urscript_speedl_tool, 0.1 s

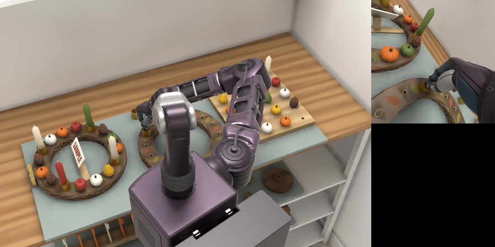R -143 1128 1078, -1 100 0, -69 -1 73, 0, tips 12 34 105, 20 39 104, 5 41 104, -8 34 52, -18 33 47. Base. Camera 2074, -1 72 69, 100 1 0

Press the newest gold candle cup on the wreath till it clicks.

speedl(in_tool([0.002, -0.011, 0.025, 0.00, 0.00, 0.00]), a=5)
rq_move(255)
set_thumb([0.000, 0.000, 0.000])
set_index([0.000, 0.011, 0.002])
set_middle([0.000, 0.000, 0.000])
set_ring([0.000, 0.000, 0.000])
set_little([0.000, 0.000, 0.000])
set_base([0.000, 0.000, 0.00])
